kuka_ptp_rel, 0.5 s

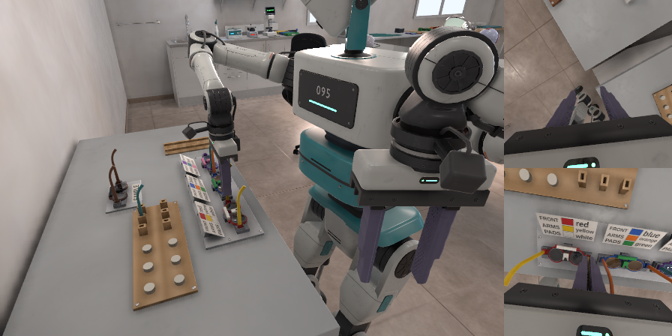R joints 111 40 -115 125 -83 72 89, 349 -146 64, 0 0 -100, -14 -99 0, 5. L joints 110 82 -81 122 -72 112 -76, 320 370 220, 0 0 -100, 87 -50 0, 60. Torso joints 369. Base. Camera 604 541 534, -39 -79 -48, -89 46 -3

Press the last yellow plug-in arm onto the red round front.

R: PTP_REL {A1 -1.71, A2 -0.38, A3 -1.00, A4 -0.54, A5 -2.00, A6 -1.15, A7 0.22}
R: GRIP(0.0)
L: PTP_REL {A1 -0.10, A2 -0.32, A3 -0.10, A4 -0.34, A5 -0.11, A6 -0.02, A7 -0.04}
